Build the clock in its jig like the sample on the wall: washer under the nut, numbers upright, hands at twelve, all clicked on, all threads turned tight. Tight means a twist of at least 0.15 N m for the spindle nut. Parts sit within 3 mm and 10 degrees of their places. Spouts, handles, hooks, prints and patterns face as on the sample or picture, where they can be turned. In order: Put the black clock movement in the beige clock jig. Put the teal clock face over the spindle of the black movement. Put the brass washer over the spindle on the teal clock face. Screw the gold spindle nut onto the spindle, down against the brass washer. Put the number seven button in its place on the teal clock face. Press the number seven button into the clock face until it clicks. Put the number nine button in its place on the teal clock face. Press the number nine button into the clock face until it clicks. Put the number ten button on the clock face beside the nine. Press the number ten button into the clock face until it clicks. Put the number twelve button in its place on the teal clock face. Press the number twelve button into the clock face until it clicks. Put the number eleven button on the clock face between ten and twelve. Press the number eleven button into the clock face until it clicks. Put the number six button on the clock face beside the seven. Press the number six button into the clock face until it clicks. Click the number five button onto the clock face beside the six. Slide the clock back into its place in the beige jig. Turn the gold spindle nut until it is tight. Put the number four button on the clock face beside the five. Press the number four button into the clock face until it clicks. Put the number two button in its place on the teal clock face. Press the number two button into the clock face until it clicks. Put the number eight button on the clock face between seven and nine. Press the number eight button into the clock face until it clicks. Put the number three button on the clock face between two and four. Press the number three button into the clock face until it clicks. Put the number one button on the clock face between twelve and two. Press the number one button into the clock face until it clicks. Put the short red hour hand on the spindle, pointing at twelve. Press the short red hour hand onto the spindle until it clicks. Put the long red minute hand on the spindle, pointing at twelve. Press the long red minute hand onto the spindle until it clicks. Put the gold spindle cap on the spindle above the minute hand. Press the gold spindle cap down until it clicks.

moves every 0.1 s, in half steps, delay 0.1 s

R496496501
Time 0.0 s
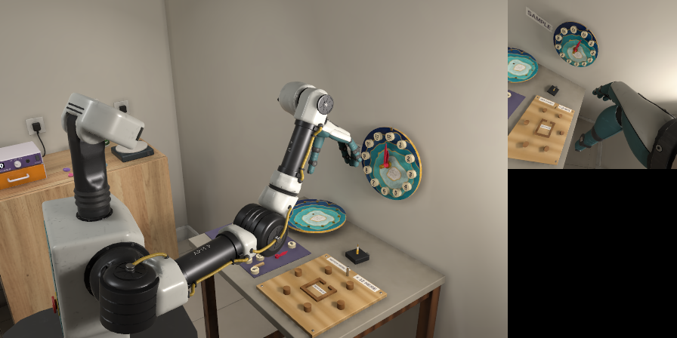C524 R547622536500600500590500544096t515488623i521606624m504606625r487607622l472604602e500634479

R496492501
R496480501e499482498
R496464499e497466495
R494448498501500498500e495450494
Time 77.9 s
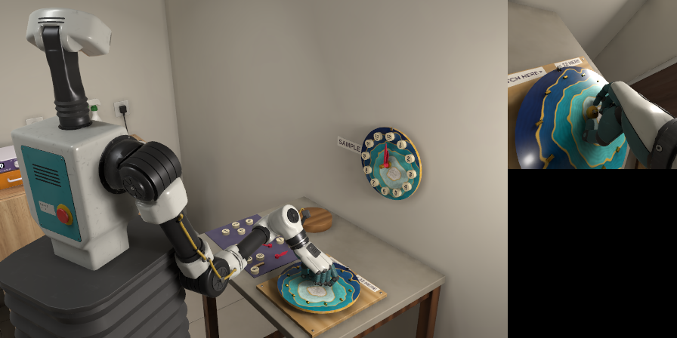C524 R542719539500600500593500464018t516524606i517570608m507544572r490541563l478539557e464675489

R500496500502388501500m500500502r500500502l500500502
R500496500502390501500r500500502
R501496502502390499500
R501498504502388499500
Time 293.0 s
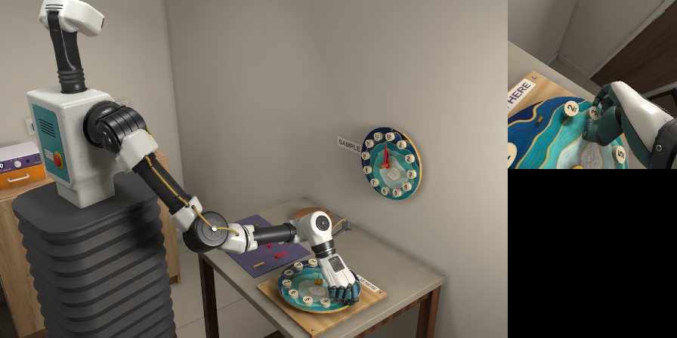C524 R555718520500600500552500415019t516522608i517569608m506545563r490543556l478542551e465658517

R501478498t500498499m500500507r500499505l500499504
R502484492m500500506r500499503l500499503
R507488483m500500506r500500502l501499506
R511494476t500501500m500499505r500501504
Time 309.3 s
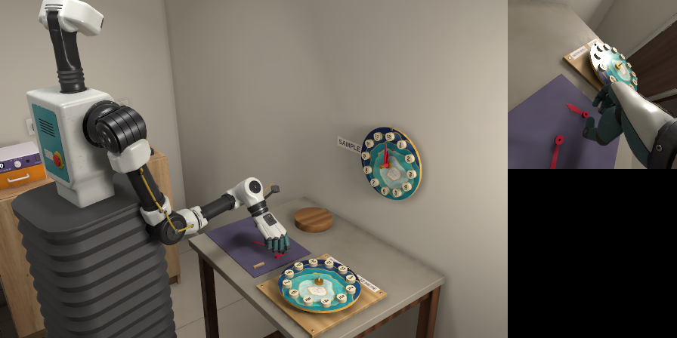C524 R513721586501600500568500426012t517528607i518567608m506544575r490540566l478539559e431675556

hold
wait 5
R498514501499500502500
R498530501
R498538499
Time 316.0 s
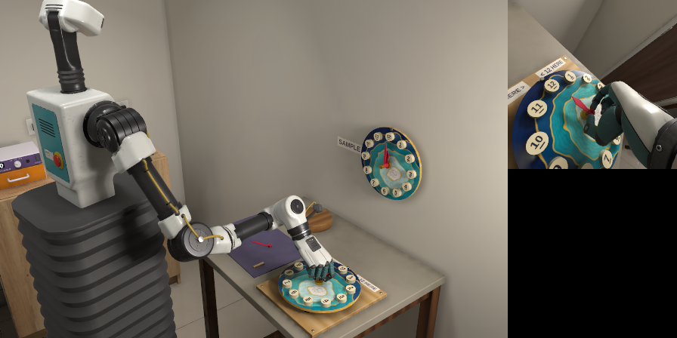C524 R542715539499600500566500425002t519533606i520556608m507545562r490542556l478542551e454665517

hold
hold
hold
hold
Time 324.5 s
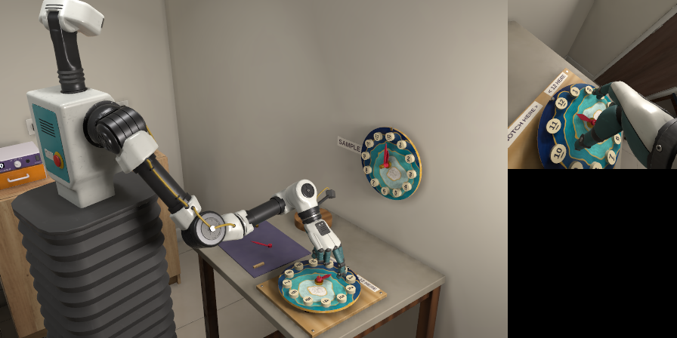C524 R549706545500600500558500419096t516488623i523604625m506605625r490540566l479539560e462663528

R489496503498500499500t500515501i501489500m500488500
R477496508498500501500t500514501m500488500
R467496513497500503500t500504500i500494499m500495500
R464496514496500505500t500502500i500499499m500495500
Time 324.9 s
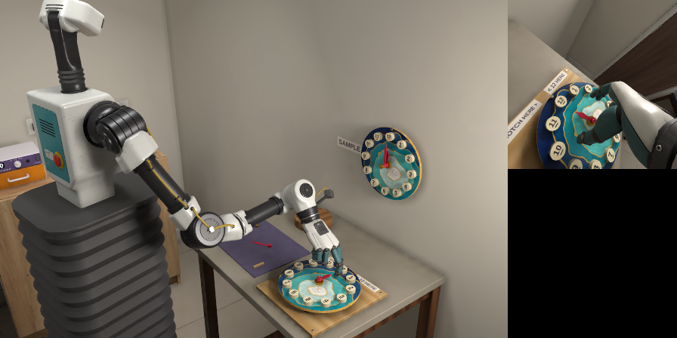C524 R546706546499600499558500419076t515502625i524592626m506595625r490540566l479539560e460664528

R462498514496500505500t500504500m500497500r500500499l500500499
R462498514496500505500t500517500i500494501m500492500r500500498l500500498
R465496512496500505500t500505500i500496500m500497500r500500499l500500499
R469496512496500505500t500497500i500499500m500501500r500500501l500500501
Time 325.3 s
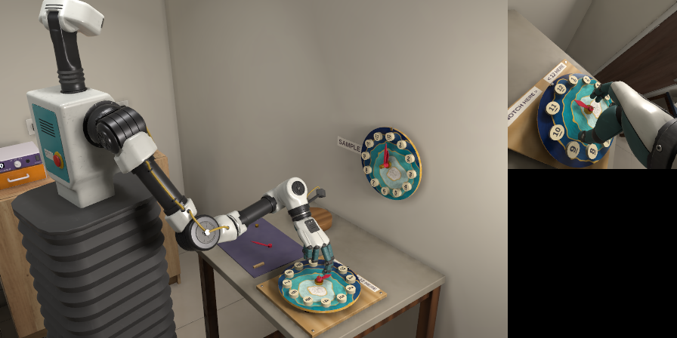C524 R539706548496600497558500419064t515510625i524589626m506589625r490540565l478539559e457666529

R479496508i500503500m500503500
Ri500503500m500502500
hold
hold
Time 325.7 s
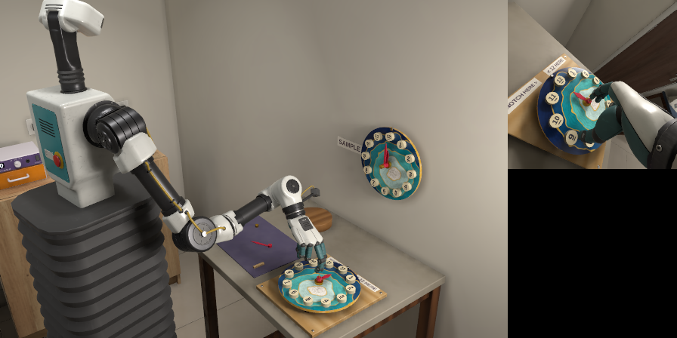C524 R536706549494600495558500419072t515504625i524591626m506591625r490540567l478539560e455667530

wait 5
R496502499
R496508499
R496510499
R498508501
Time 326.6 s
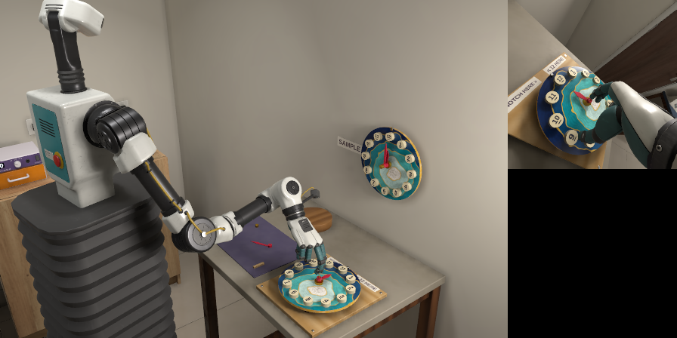C524 R536707549494600495558500419072t515504625i524591626m506591625r490540567l478539560e455667530

R498508501
R498510501
R498510501
R498510501
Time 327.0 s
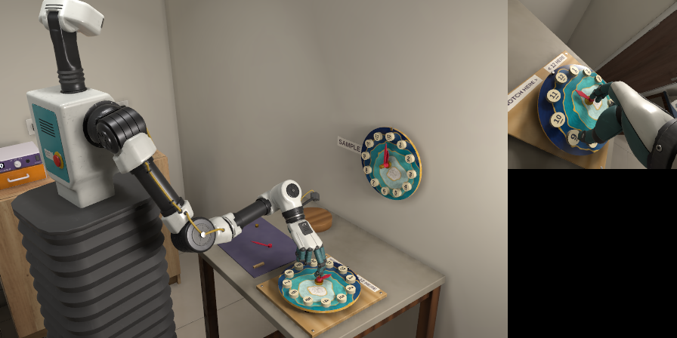C524 R536710549494600495558500419072t515504625i524591626m506591625r490540567l478539560e454668531

R498510499
R498512499
R498520499
R496524501
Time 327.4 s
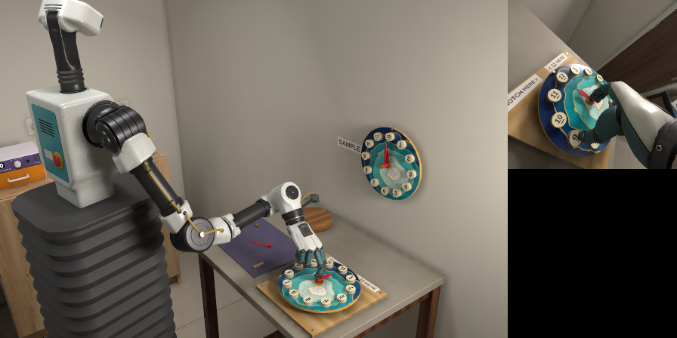C524 R536711549495600494558498419071t515504625i523590626m506590625r490540567l478539560e454668531

R496524501
hold
R496522499504500507500m501501501
hold
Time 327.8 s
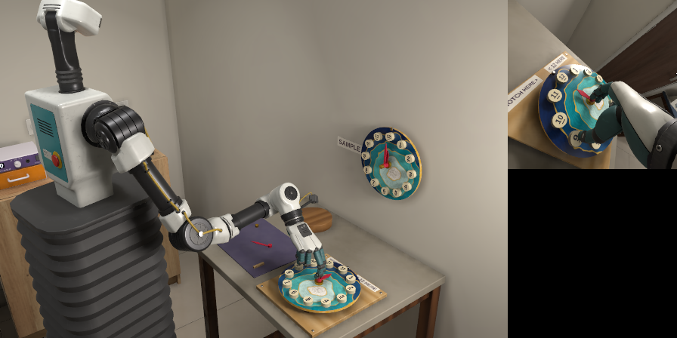C524 R536711549497600493558497419071t515504625i523590625m506590624r490540567l478539560e454668532

Ri501501500m501502502
R496516501
R496504501m502503502
R496492501i501502500
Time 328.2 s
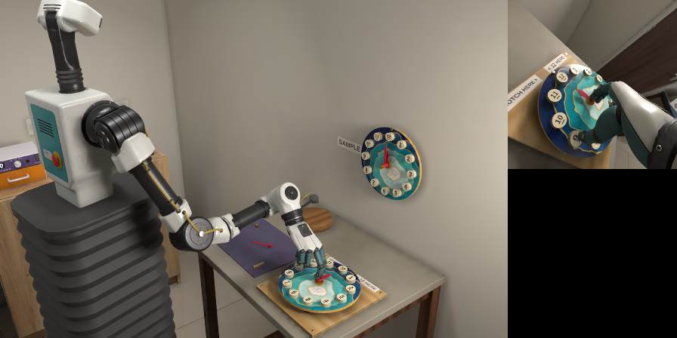C524 R536711549495600494558497418072t515503625i524590625m506590625r490540567l478539560e454668532

R498480501
R498474501i500500499
R498470501i500499500m499501499
R496476501m499500499
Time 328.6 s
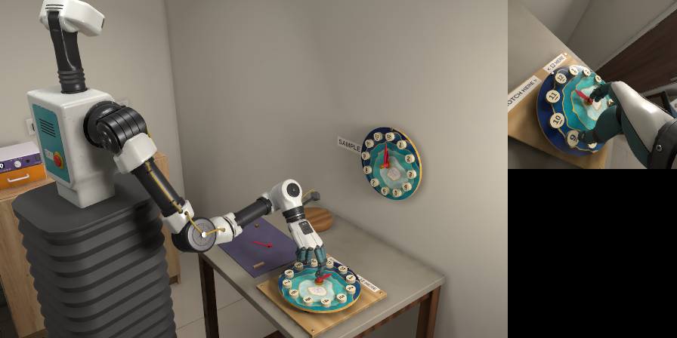C524 R536707549493600495558500418073t515503625i524591625m507592626r490540567l478539560e455667530

Rm499499499
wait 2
Rm500499500
hold
Rt500499500i499501500m500499500
Rt500496500i498505501m499487497
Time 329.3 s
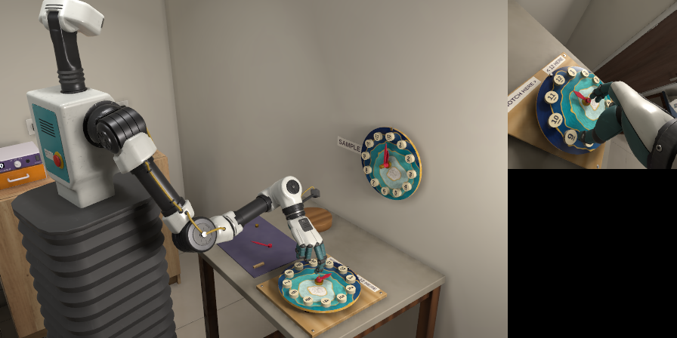C524 R535706549493600496558500419072t515503625i524591625m506591625r490540567l478539560e455667530

Rt500491500i495510500m498465482
Rt500487499i493512499m499458463
Rt500488498i493509497m501468454
Ri496505498
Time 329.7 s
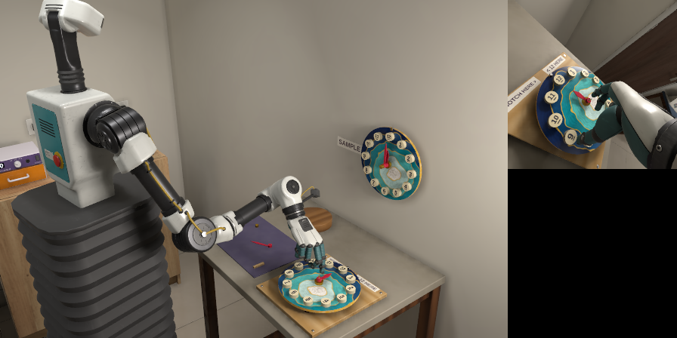C524 R535706549493600496558500419070t515492624i518602625m505551599r490540567l478539560e455667530

Rt500497499
Rm500499495
hold
R498496501t500506502i499494502
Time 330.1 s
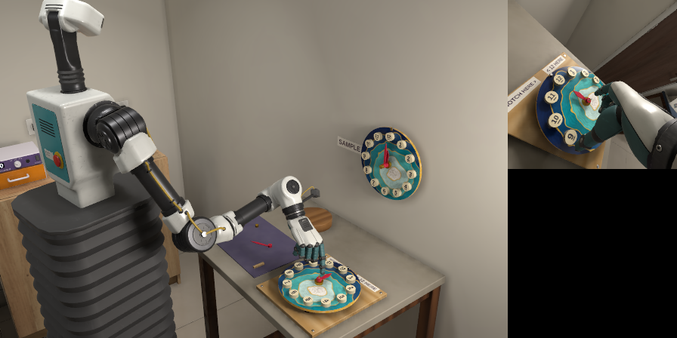C524 R535706549493600496558500419072t515488623i516606623m506544574r490540567l478539560e455667530

R496490507500494500500t500516501i499481497
R491482516501484498500t500516500
R482488532501466498500i500487492
R473502548502448499500t500507494i501488485
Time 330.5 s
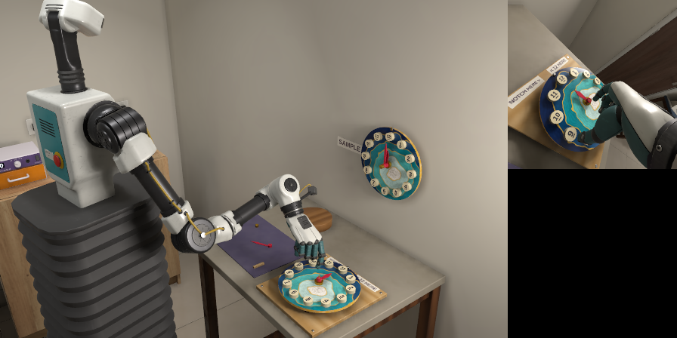C524 R534704552494600495567500426046t515504624i515586620m506544574r490540567l478539560e453668529

R466514563502434499500t501510487i502489487
R461516572503424497500t501510484i502490491
R459518573503420497500t501510487i502491498
R459520573504420499500t501511494i501495500
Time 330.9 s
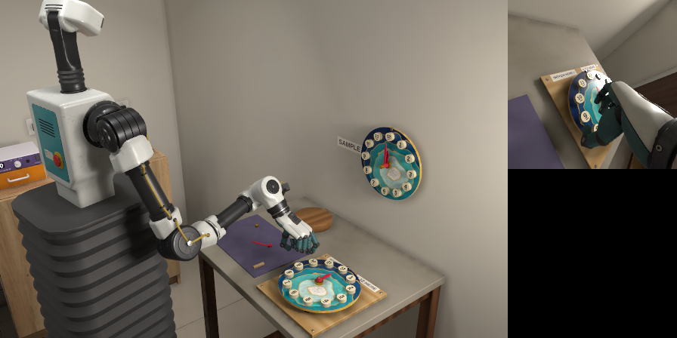C524 R527708566498600494594500467027t516516608i517573608m506544574r490540567l478539560e442673527

R461520574504420499500t500511498i500495500
R463520574504418499500t500504499i500497500
R461520574506420500500i500497500
R460520576506418502500t500499500
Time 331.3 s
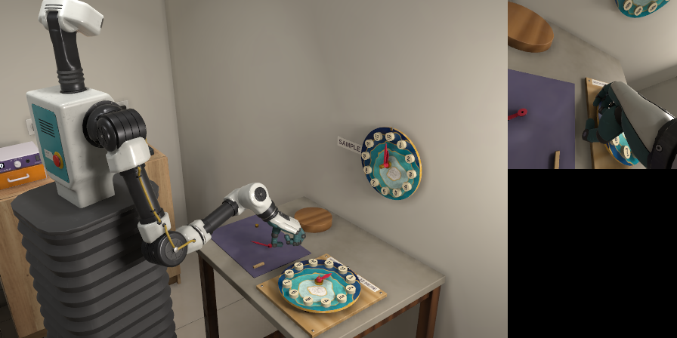C524 R520712580501600496598500522017t517524606i517568608m506544574r490540567l478539560e434675526

R460520578506418502500t501502500
R462520576504418501500t501504500
R464518571503424503500t500503499i500496498r500500499l501500499
R467518565503430503500t500501500i500499500
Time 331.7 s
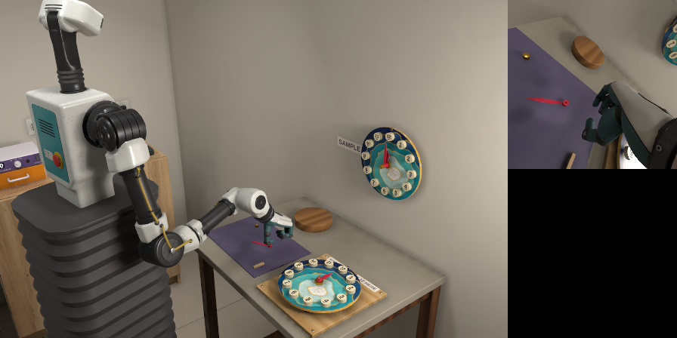C524 R513717595501600498572500570014t517526606i517566607m506543574r490540566l479539560e433676529

R474520551503446503500t500504499i501495499
R483520537503462503500t500501501i500501501
R490514518502480501500
R496504507
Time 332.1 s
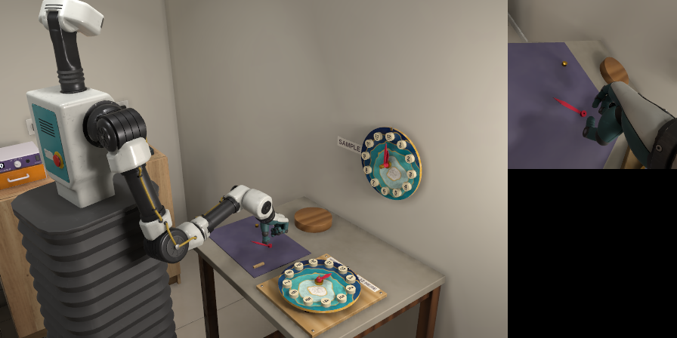C524 R509721602500600500549500587011t517528606i518565608m506543574r490540566l479539559e436675532

Rt500499500
hold
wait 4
R498500499
hold
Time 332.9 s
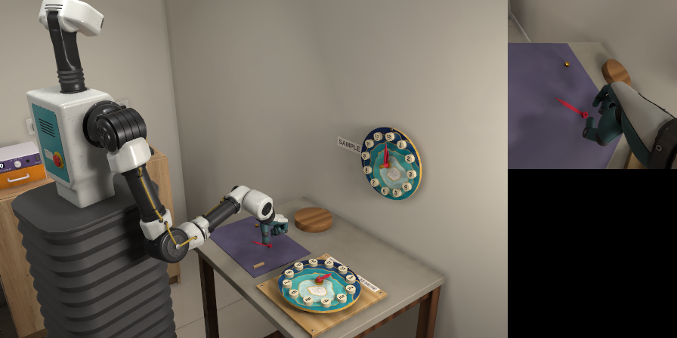C524 R509721602500600500549500587012t517527606i518566608m506543574r490540566l479539559e436675532

hold
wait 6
R498512501
R497526503499500502500
R497536503
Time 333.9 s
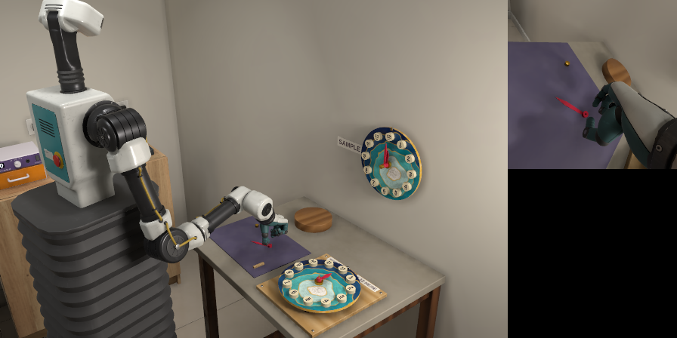C524 R509723602500600500549500587012t517527606i518566608m506543574r490540566l479539559e435676533

R499532502
R498522501
hold
hold
